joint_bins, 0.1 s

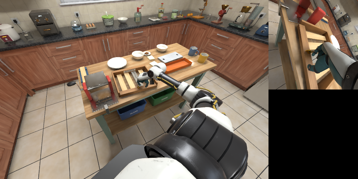R joints 0 59 95 68 -56 -29, 446 -493 64, 6 -12 -99, 88 47 0, 24, tips 15 17 124, 16 69 125, 6 43 75, -10 40 66, -22 39 60. Torso joints 454. Base. Head -41 48. Camera 49 -59 656, 51 -44 -74, -66 -75 0

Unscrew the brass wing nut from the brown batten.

125 127 135 123 128 134 70 128 128 128 128 130 128 128 128 128 128 128 128 128 128 128 128 128 128 128 128 128
